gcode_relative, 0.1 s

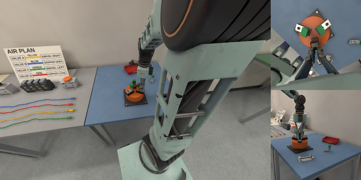R 384 -79 944, 0 0 -100, 84 -55 0, 8. Base. Camera -5 109 1390, 64 -22 -74, -33 -94 0

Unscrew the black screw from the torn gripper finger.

G91 G1 X0.0 Y0.0 Z0.0 A0.0 B0.0 C10.0 S0.0
